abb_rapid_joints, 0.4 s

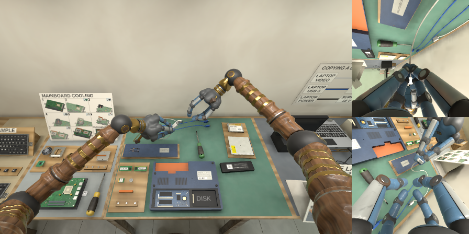R joints 37 60 -71 72 102 -90 9, 726 -89 214, -28 68 -68, 92 38 0, 25, tips 0 -22 178, 22 0 177, 0 22 176, -22 0 177. L joints 65 45 -96 117 57 -54 -64, 661 33 180, 40 -67 -62, 48 73 -49, 0, tips 0 8 182, 10 0 184, 2 -12 184, -12 2 184. Torso joints 439. Base. Camera 118 0 863, 68 0 -73, 0 -100 0
T_ROB_R: MoveAbsJ [36.8,60.1,-71.0,72.4,102.1,-90.2,8.9], vmax, fine, tool0;
T_ROB_R: g_MoveTo 25.1;
T_ROB_R: Set_thumb [0.0,-22.4,177.6];
T_ROB_R: Set_index [22.1,0.1,176.8];
T_ROB_R: Set_middle [0.2,22.2,176.4];
T_ROB_R: Set_ring [-21.9,0.2,176.8];
T_ROB_L: MoveAbsJ [65.0,44.8,-95.6,117.3,56.6,-54.3,-64.4], vmax, fine, tool0;
T_ROB_L: g_MoveTo 0.2;
T_ROB_L: Set_thumb [0.0,8.3,182.5];
T_ROB_L: Set_index [10.1,-0.4,183.7];
T_ROB_L: Set_middle [1.8,-11.5,184.3];
T_ROB_L: Set_ring [-12.1,1.6,184.5];
Set_torso [438.8];
Set_base [0.0,0.0,0.0];

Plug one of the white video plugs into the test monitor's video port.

T_ROB_R: MoveAbsJ [38.5,62.9,-79.5,85.2,89.2,-83.4,40.9], vmax, fine, tool0;
T_ROB_R: g_MoveTo 30.6;
T_ROB_R: Set_thumb [0.0,-25.4,178.9];
T_ROB_R: Set_index [25.8,0.0,179.2];
T_ROB_R: Set_middle [0.2,24.8,178.9];
T_ROB_R: Set_ring [-25.7,0.1,179.2];
T_ROB_L: MoveAbsJ [69.9,46.0,-97.3,120.2,59.6,-55.2,-66.1], vmax, fine, tool0;
T_ROB_L: g_MoveTo 0.0;
T_ROB_L: Set_thumb [0.0,-19.1,165.2];
T_ROB_L: Set_index [-30.6,0.0,158.2];
T_ROB_L: Set_middle [-0.3,30.7,158.3];
T_ROB_L: Set_ring [28.6,-0.4,157.9];
